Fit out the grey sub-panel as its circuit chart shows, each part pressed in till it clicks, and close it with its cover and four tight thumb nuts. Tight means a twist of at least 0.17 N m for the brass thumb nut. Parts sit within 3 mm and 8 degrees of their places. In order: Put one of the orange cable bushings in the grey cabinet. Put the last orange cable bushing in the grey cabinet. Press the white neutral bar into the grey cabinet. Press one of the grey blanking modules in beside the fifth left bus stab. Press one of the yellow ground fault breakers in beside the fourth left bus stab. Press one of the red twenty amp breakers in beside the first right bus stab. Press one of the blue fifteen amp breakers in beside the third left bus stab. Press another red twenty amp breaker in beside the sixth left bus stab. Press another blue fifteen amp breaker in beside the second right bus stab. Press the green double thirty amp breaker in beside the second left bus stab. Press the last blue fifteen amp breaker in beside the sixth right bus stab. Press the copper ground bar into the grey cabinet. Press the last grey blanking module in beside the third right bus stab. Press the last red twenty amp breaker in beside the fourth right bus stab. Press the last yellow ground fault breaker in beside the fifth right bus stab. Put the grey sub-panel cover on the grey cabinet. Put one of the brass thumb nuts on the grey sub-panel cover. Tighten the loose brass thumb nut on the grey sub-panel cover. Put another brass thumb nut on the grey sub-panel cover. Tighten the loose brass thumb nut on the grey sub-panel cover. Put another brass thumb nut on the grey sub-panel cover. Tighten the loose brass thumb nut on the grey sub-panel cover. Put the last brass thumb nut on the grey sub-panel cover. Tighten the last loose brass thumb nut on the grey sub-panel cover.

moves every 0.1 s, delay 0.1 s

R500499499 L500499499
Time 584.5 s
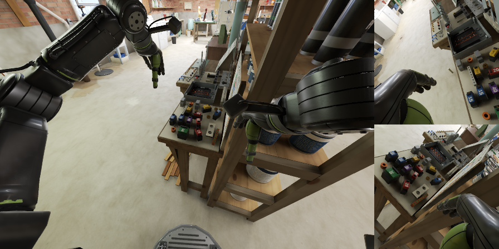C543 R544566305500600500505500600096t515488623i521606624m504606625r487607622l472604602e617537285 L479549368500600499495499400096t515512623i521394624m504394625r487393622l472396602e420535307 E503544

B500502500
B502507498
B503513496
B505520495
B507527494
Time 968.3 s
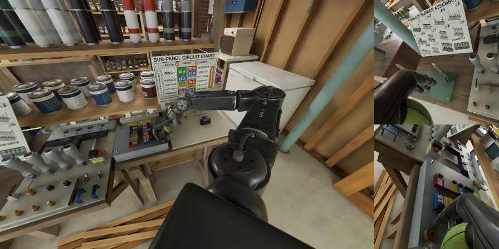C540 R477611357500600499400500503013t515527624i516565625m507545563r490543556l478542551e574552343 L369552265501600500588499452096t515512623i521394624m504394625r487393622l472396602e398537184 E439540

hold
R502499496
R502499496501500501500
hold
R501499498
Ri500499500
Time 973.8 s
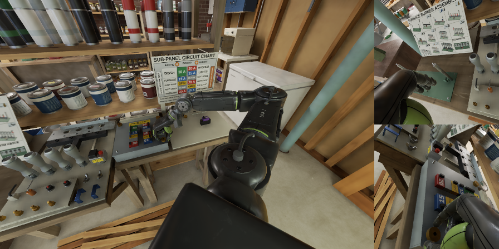C540 R477611356500600500400500503015t516527624i516569625m506544570r490541562l478541556e575551343 L369552265501600500588499452096t515512623i521394624m504394625r487393622l472396602e398537184 E439540

Rt486507500i513493500
R500499499t494509499i507492499
Rt503511499i499490498
Rt510514498i493486496
Rt512514498i493487496
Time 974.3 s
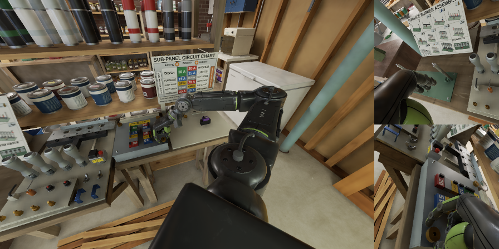C540 R477612356500600500400500503000t501536624i529558624m506544570r490541562l478541556e575551343 L369552265501600500588499452096t515512623i521394624m504394625r487393622l472396602e398537184 E439540

Rt513510499i495490497
Rt513510498i495491496
Rt513510497i494490496
Rt513511496i493490495
Rt514513495
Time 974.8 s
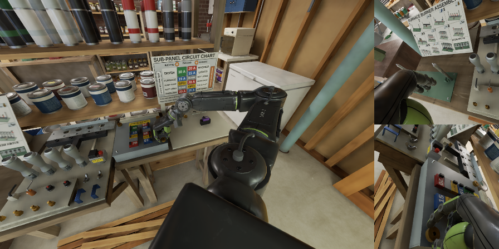C540 R477612356500600500400500503004t505534624i525560625m506544570r490541562l478541556e575551343 L369552265501600500588499452096t515512623i521394624m504394625r487393622l472396602e398537184 E439540

Ri494488495
Rt512516494
Rt511517494i497486495
hold
Rt504499500i498503500
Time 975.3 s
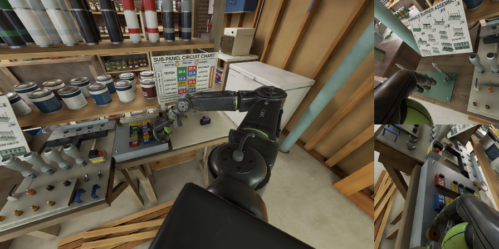C540 R477612356500600500400500503009t513530624i517564625m506544570r490541562l478541556e575551343 L369552265501600500588499452096t515512623i521394624m504394625r487393622l472396602e398537184 E439540

Rt502496500i498505500
Rt500496500i500505500
Rt493498500i506502500
Rt487503500i512498500
Rt485507500i514494500
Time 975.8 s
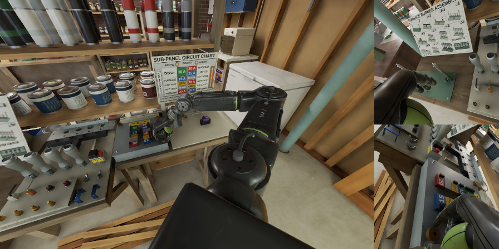C540 R477612356500600500400500503015t512527624i519569625m506544570r490541562l478541556e575551343 L369552265501600500588499452096t515512623i521394624m504394625r487393622l472396602e398537184 E439540

Rt490508499i510492499
Rt499510499i502491499
Rt508513498i495487497
Rt512515498i492486496
Rt513510499i494490497
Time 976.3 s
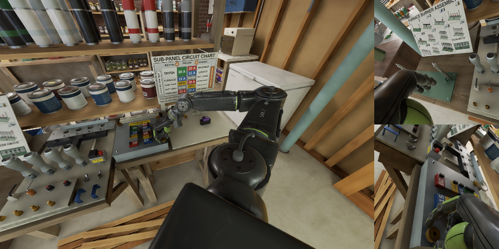C540 R477612356500600500400500503000t501536624i529558624m506544570r490541562l478541556e575551343 L369552265501600500588499452096t515512623i521394624m504394625r487393622l472396602e398537184 E439540

hold
Rt513510498i494490496
Rt513511496i494490495
Rt513513495i494489495
Rt513514495i495488495
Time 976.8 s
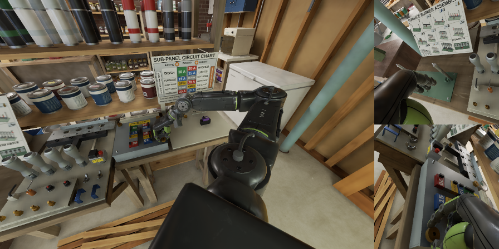C540 R477612356500600500400500503005t507533625i524561625m506544570r490541562l478541556e575551343 L369552265501600500588499452096t515512623i521394624m504394625r487393622l472396602e398537184 E439540

Rt512515494i495487495
Rt511516494
Rt509517494i498486495
Rt503500500i498502500
Rt501497499i498505500
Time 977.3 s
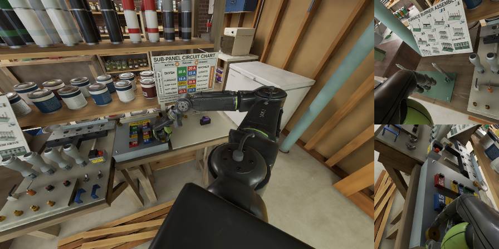C540 R477612356500600500400500503009t516530624i516564625m506544570r490541562l478541556e575551343 L369552265501600500588499452096t515512623i521394624m504394625r487393622l472396602e398537184 E439540

Rt500496499i499505500
Rt496498500i504503500
Rt489501500i510500500
Rt485505500i514495500
Rt487507500i513493500
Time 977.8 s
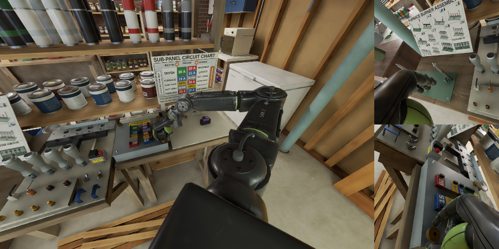C540 R477612356500600500400500503014t509528624i522568625m506544570r490541562l478541556e575551343 L369552265501600500588499452096t515512623i521394624m504394625r487393622l472396602e398537184 E439540

Rt495509500i505492499
Rt505512499i497489498
Rt511515498i492486496
Rt514510499
Ri495490497
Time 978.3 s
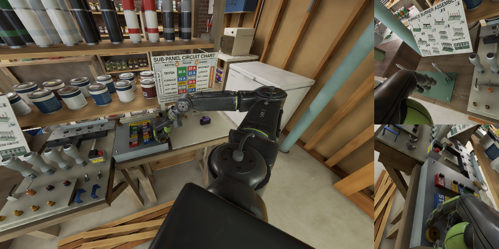C540 R477612356500600500400500503000t502536624i528559625m506544570r490541562l478541556e575551343 L369552265501600500588499452096t515512623i521394624m504394625r487393622l472396602e398537184 E439540

Rt513510498i495490496
Rt513511497i494490496
Rt513512496i493489495
Rt513514495i494488495
Rt512516494i495487495
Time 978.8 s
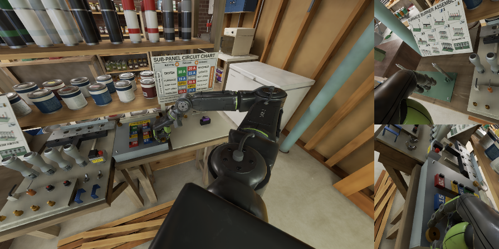C540 R477612356500600500400500503006t507532625i524562625m506544570r490541562l478541556e575551343 L369552265501600500588499452096t515512623i521394624m504394625r487393622l472396602e398537184 E439540

Rt511516494i496486495
Rt509517494
Rt503501499i498501500
Rt501498499i499504500
Rt501496500i500505500
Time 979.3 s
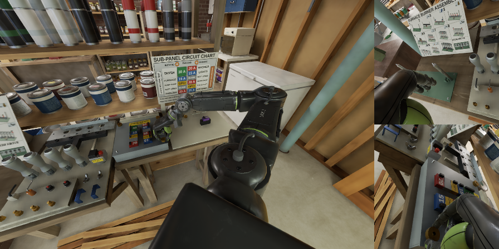C540 R477612356500600500400500503009t516530624i515564625m506544570r490541562l478541556e575551343 L369552265501600500588499452096t515512623i521394624m504394625r487393622l472396602e398537184 E439540

Rt498497500i501504500
Rt492500500i508501500
Rt486504500i513497500
Rt485507500i514493500
Rt492508499i508492499
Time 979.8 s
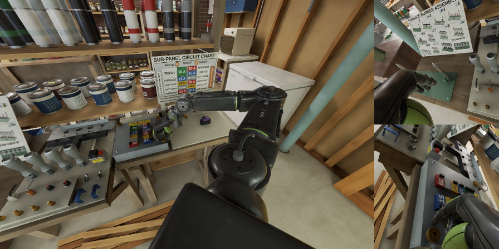C540 R477612356500600500400500503012t505529624i526567625m506544570r490541562l478541556e575551343 L369552265501600500588499452096t515512623i521394624m504394625r487393622l472396602e398537184 E439540

Rt501511499i499490498
Rt509514498i493487496
Rt512514498i493486496
Rt513510499i495490497
Rt513510498i495490496
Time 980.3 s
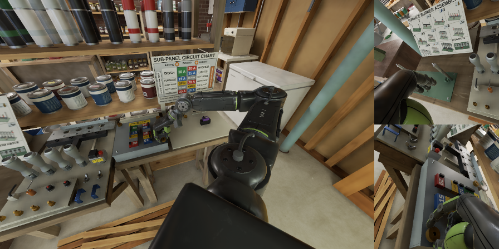C540 R477612356500600500400500503000t502536624i528559625m506544570r490541562l478541556e575551343 L369552265501600500588499452096t515512623i521394624m504394625r487393622l472396602e398537184 E439540

Rt513510497i494490496
Rt513511496i493490495
Rt514513496
Rt513514495i494488495
Rt513516494
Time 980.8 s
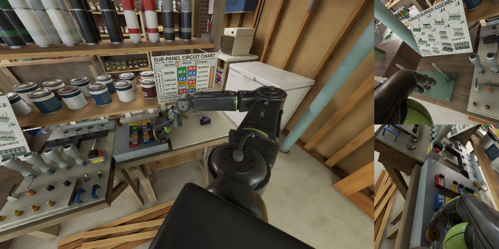C540 R477612356500600500400500503006t507532624i522562625m506544570r490541562l478541556e575551343 L369552265501600500588499452096t515512623i521394624m504394625r487393622l472396602e398537184 E439540

Ri497486495
hold
Rt502499499i498502500
Rt501496499i499505500
Rt500496500i500505500
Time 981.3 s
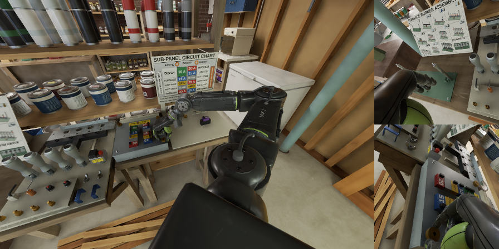C540 R477612356500600500400500503011t516529624i515566625m506544570r490541562l478541556e575551343 L369552265501600500588499452096t515512623i521394624m504394625r487393622l472396602e398537184 E439540

Rt495498500i505503500
Rt488502500i511499500
Rt484507500i514494500
Rt488509500i511492500
Rt497510500i503491499
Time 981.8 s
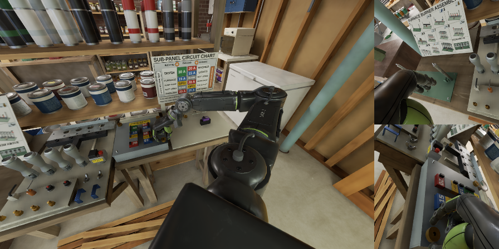C540 R477612356500600500400500503012t505529624i526567625m506544570r490541562l478541556e575551343 L369552265501600500588499452096t515512623i521394624m504394625r487393622l472396602e398537184 E439540

Rt507512499i496488497
Rt512514498i493486496
Rt513509499i494490497
R500499498t513509499
Rt513509498i494490496
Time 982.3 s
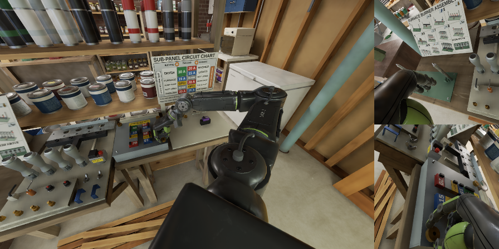C540 R477612356500600500400500503001t503536624i527559625m506544570r490541562l478541556e575551343 L369552265501600500588499452096t515512623i521394624m504394625r487393622l472396602e398537184 E439540

Rt513511496i494490495
Rt513512495i494490495
Rt513514495i494489495
Rt512515495
Rt512516494i497487495
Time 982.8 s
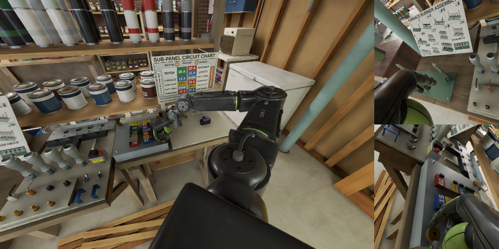C540 R477612356500600500400500503007t509532624i521563625m506544570r490541562l478541556e575551343 L369552265501600500588499452096t515512623i521394624m504394625r487393622l472396602e398537184 E439540

Rt510517494
Rt504500499i497501500
Rt502497499i498504500
Rt502496500i499505500
Rt498497500i503504500
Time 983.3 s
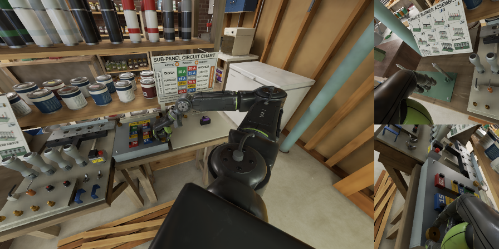C540 R477612356500600500400500503011t515529624i515566625m506544570r490541562l478541556e575551343 L369552265501600500588499452096t515512623i521394624m504394625r487393622l472396602e398537184 E439540

Rt491500500i509501500
Rt485505500i513496500
Rt486508500i513493500
Rt493509500i506492500
Rt503511499i499489498
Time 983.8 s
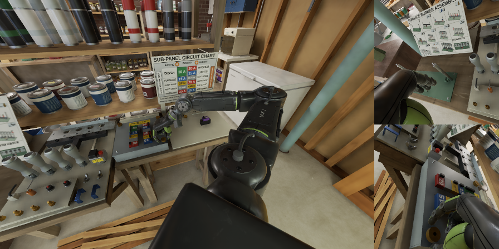C540 R477612356500600500400500503009t502531624i529565625m506544570r490541562l478541556e575551343 L369552265501600500588499452096t515512623i521394624m504394625r487393622l472396602e398537184 E439540

Rt510514498i493486496
Rt512514497i493486495
Rt513510499i494490497
Rt513510498
Rt514510497i494490496
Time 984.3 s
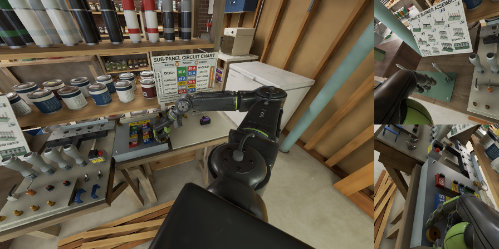C540 R477612356500600500400500503001t502536624i528559625m506544570r490541562l478541556e575551343 L369552265501600500588499452096t515512623i521394624m504394625r487393622l472396602e398537184 E439540

Rt514512496i494489495
Ri494489495
Rt512515495i494488495
Rt511517494i495487495
Rt510517494
